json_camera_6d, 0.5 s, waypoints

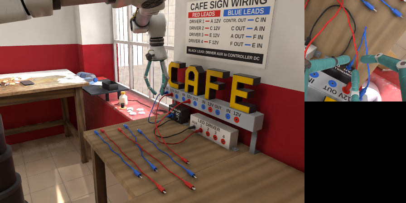R 32 -42 1044, 6 94 34, -56 -25 79, 23, tips 0 -18 200, 15 9 200, -16 9 200. Base. Camera 433, 0 -95 -30
{"arm": {"position": [0.032, -0.042, 1.044], "rotation": [-0.830, 0.237, -0.506, -0.555, -0.254, 0.792], "gripper": 0.023, "thumb": [0.000, -0.018, 0.200], "index": [0.015, 0.009, 0.200], "middle": [-0.016, 0.009, 0.200]}, "base": [0.000, 0.000, 0.000]}

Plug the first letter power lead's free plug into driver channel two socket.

{"arm": {"position": [0.050, -0.009, 0.927], "rotation": [-0.999, 0.025, 0.029, 0.019, -0.329, 0.944], "gripper": 0.024, "thumb": [0.000, -0.018, 0.200], "index": [0.015, 0.010, 0.200], "middle": [-0.016, 0.009, 0.200]}, "base": [0.000, 0.000, 0.000]}
